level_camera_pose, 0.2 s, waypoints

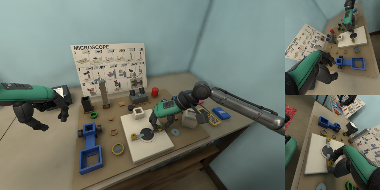R 95 382 283, 1 100 0, -99 1 11, 17, tips 15 30 124, 24 62 126, 7 63 126, -10 43 56, -22 42 51. L -239 255 196, 0 100 0, -57 0 -82, 28, tips 15 -25 124, 24 -68 125, 7 -68 125, -10 -40 66, -22 -39 59. Base. Head -14 26. Camera 441, 3 61 80, 100 -5 0
R524595321501600500401501511017t500500500i500500500m500500500r500500500l500500500 L440564299500600500443500418028t500500500i500500500m500500500r500500500l500500500 B500500500 E500500

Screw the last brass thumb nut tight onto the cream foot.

R525596321501600501401501511021t500498500i500502500m500502500r500499500 Ll501501500
